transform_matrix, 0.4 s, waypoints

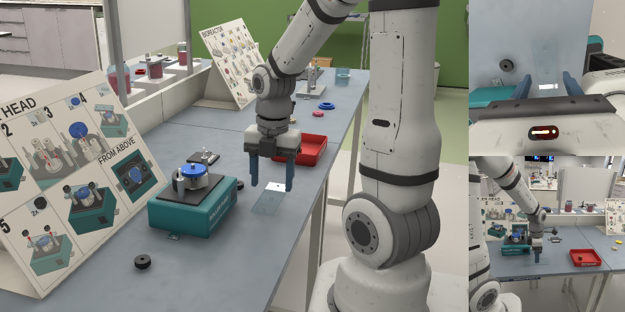R 294 -217 43, 0 0 -100, -100 6 0, 65. Camera 103 647 484, 28 -88 -39, -95 -30 -1
matrix: -0.058 -0.998 -0.003 0.294 -0.998 0.058 -0.005 -0.217 0.005 0.003 -1.000 0.043; gripper: 0.065

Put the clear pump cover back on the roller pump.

matrix: -0.058 -0.998 -0.004 0.294 -0.998 0.058 -0.005 -0.217 0.005 0.003 -1.000 0.013
